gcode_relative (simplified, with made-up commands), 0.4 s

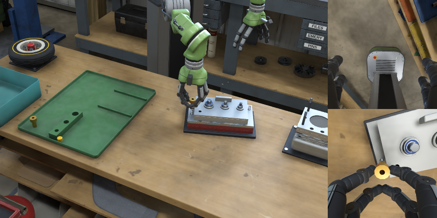R 583 -408 112, 0 0 -100, 78 62 0, 19, tips 19 -17 147, 18 18 146, -18 5 146, -18 -6 146. L 386 46 134, 0 0 -100, 0 -100 0, 126, tips 18 74 147, 18 -74 147, -18 -74 147, -18 74 147. Base. Camera 1544 -1163 984, -67 45 -60, 54 84 2

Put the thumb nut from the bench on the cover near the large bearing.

T1 G91 G1 X-0.2 Y-0.4 Z-8.2 A-1.7 B-0.2 C0.0 S3.6
